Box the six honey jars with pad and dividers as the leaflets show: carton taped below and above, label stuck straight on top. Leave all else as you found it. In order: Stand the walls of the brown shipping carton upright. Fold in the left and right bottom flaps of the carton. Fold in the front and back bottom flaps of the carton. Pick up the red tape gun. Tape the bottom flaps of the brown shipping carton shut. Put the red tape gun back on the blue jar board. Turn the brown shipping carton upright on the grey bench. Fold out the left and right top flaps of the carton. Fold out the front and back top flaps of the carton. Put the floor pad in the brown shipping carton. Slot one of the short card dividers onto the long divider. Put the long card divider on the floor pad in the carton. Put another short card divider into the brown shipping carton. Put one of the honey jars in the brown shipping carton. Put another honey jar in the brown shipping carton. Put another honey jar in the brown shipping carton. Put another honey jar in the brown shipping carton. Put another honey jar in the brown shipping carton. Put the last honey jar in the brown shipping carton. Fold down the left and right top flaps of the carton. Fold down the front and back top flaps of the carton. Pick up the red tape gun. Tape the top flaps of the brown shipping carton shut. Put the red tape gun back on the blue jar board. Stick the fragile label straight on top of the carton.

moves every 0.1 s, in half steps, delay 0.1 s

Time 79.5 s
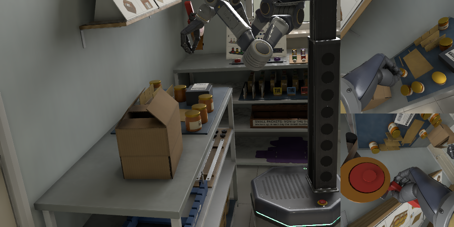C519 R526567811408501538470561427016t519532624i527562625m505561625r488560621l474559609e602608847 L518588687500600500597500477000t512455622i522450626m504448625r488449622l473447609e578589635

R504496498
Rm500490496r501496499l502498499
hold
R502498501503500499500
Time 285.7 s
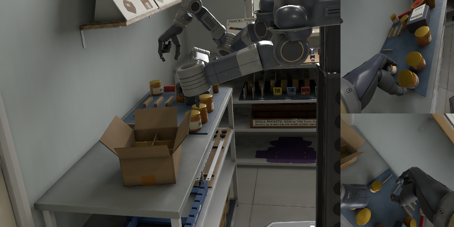C519 R494591678500600500400500495022t515521624i515573625m506544574r490540566l478539559e562593719 L512637660500600500549500413052t515498625i515407627m506456574r490460565l479461559e514585558

L501514496i500490497m500500502r500500502l500500501
L499536494t500508499i500491497
L499542494t500500499i500502500r500500501e506520499
L499536497t500487500i500508502m500500498r500500499l500500499e503510499
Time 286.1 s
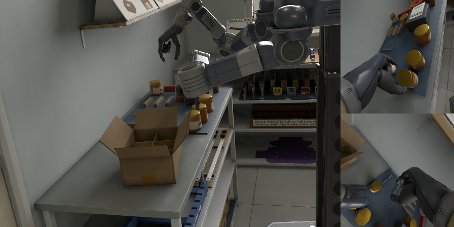C519 R494591678500600500400500495022t515521624i515573625m506544574r490540566l478539559e562593719 L512641660500600500549500413053t515498625i515405626m506457574r490460566l479461559e515587558

R502500497 L499530497t500497500i500503500m499500500r499500500l500500501
L502528497t500501500i500504499m500500501r500500501l500500501
L502518497t500495500i500499500m500500501r500499500l501500500
L501506498t500492500i500502501m500500498r500499498l500500498
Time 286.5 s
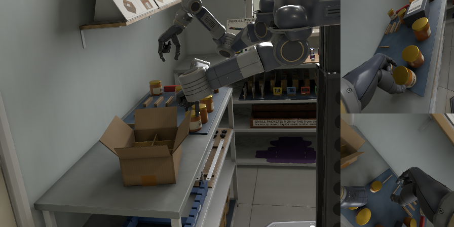C519 R494592678500600500400500495022t515521624i515573625m506544574r490540566l478539559e562593719 L512648659500600500549500413045t515493625i515410626m506457574r490460566l479461560e516590558

Lt500488499i500504500m500500497r500500497l500500497
Lt500489499i500506500m500500497r500500497
Lt501490499i500506500m500500497r500500497l500499498
Lt501489499i501510500m500500497r500499498
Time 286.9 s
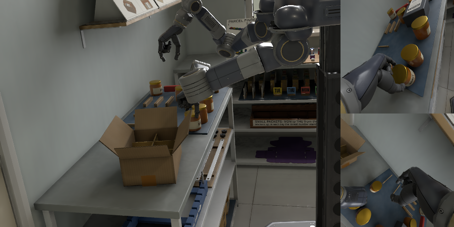C519 R494592678500600500400500495022t515521624i515573625m506544574r490540566l478539559e562593719 L512649659500600500549500413038t515487624i515411627m506456571r490460563l478461557e516591558

Lt501488499i501511500l501499499
Lt501487499i501513500r500499499l501500499
Lt501485498i501514499m500500499
Lt501483497i501515499r500500499l500500499
L503490499t501482497i501517499
L503460499t501480497i501519499m500500499r500500499l500500499
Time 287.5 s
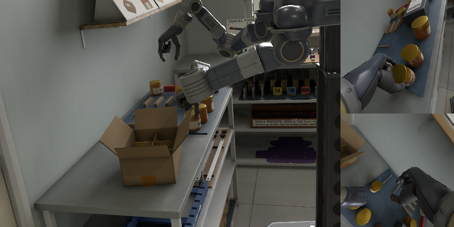C519 R494592678500600500400500495022t515521624i515573625m506544574r490540566l478539559e562593719 L511649659500600500549500413037t515486624i516412626m506456568r490459561l479460555e516591558

L501430498t501479497i501521499
L502416497t501478496i501522498r500499499e489460498
L502418497t501477496i501524498m500499499l500500499e491458503
L501420498t501476495i501525498r500500499e492460502
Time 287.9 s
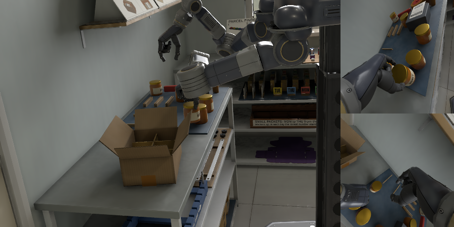C519 R494592678500600500400500495022t515521624i515573625m506544574r490540566l478539559e562593719 L511637659500600500549500413036t515485624i516412626m506456567r490459560l479460554e514585558

L501418496500498500500t502474495i502526498m500500499e493458500
L494404484e493450493
L484394470500498500500t502472494i502528497m500500499r499499499l500499499e494448481
L477402460500496500500t502471493i501529496e496452471
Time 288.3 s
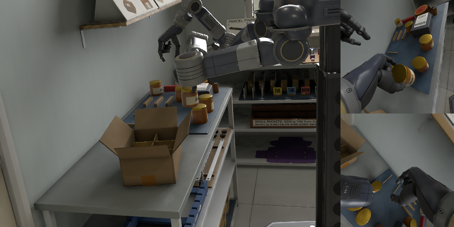C519 R494592678500600500400500495022t515521624i515573625m506544574r490540566l478539559e562593719 L511619658500600500550500413036t515485624i516412626m506456566r490458559l478460553e512575557

L470420448500496500500t502470493i501530496m500500499r500499499e498462457
L460446434500494500500t502469492i502532495m500500499r500500499e502482441
L452470418500494500500t502468492i503533495l501500499e506500427
L444486408500494500500t503467491i504534495m500499499r500500499e512510419
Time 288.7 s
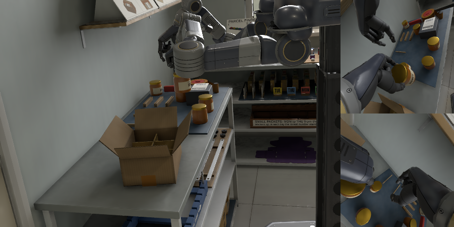C519 R494592678500600500400500495022t515521624i515573625m506544574r490540566l478539559e562593719 L503602647500600500553500415036t515485624i514412626m506456565r490457558l478459552e512567547

L440494403500492500500t503466490i504535494e518514418
L440496403500492500500t503465490i504536494m500500499r500499499e521514423
L441498402500494500500e525512428
L441496402500492500500
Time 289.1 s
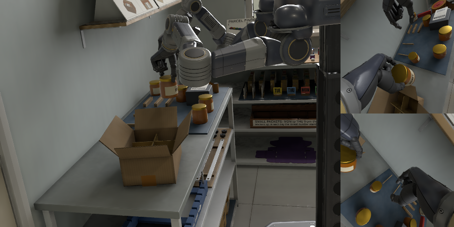C519 R494592678500600500400500495022t515521624i515573625m506544574r490540566l478539559e562593719 L490600626500600500558500418036t515485624i516412626m506455564r490457557l479459552e516570530

L440494403500492500500
L440498403498492499500
L440498403500492500500e527506453
L442502404500492500500
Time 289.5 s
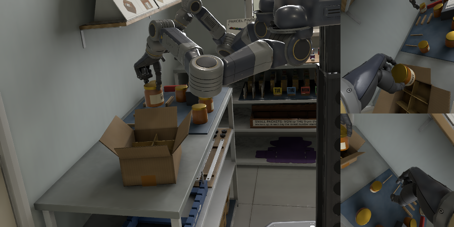C519 R494592678500600500400500495022t515521624i515573625m506544574r490540566l478539559e562593719 L476600605500600500562500422036t515485624i517412626m506455563r490457557l479459552e522574516

L447512411500492500500
L456540426500494500500
R503498499 L466564443
L483570469499498502500e516536491
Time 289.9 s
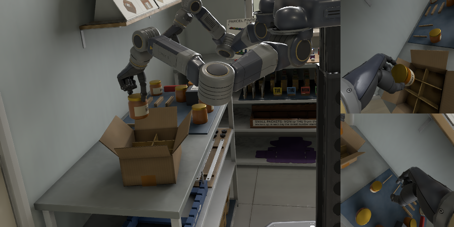C519 R494591678500600500400500495022t515521624i515573625m506544574r490540566l478539559e561593719 L464605586501600501567500425036t515485624i517412626m506455563r490457557l479459552e527578509

L495568489e512530496
L503564499e508532503
L503556499e508532503
L503528499
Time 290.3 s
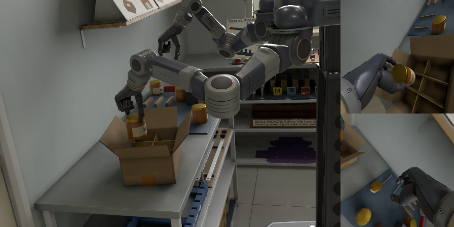C519 R494591678500600500400500495022t515521624i515573625m506544574r490540566l478539559e562593719 L461621582500600500567500426036t515485624i517412626m506455563r490457557l479459552e531586507

L503504499
hold
hold
Lt504465490m500500499r500500499l500499499
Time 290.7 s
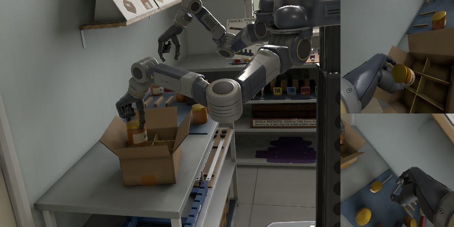C519 R494591678500600500400500495022t515521624i515573625m506544574r490540566l478539559e562593719 L461625581500600500567500426036t515485624i517412626m506455563r490457557l479459552e531588507

hold
hold
hold
L503496502
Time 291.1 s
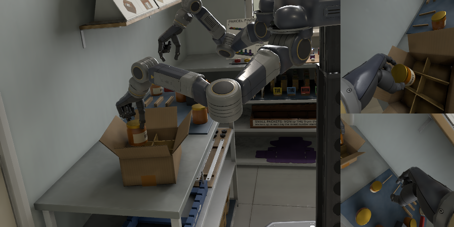C519 R494591678500600500400500495022t515521624i515573625m506544574r490540566l478539559e562593719 L461625581500600500567500426036t515485624i517412626m506455563r490457556l478458551e531588507

L503500502
L503506502
L502508501
L503506499
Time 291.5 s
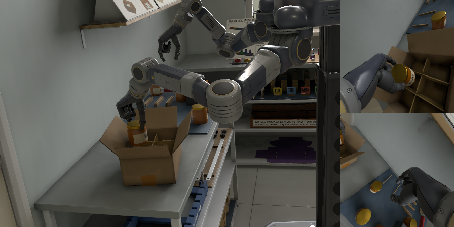C519 R494591678500600500400500495022t515521624i515573625m506544574r490540566l478539559e562593719 L461626582500600500567500426036t515485624i517412626m506455562r490457556l478458551e531589507

L503504499
L503504499
L503506499t505465490
L503506499
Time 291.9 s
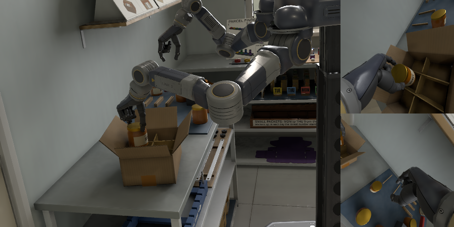C519 R494591678500600500400500495022t515521624i515573625m506544574r490540566l478539559e562593719 L461628582500600500567500426036t515485624i517412626m506455562r490457556l478458551e532590508

L503508499
L503508499
L502496501500500500500
hold
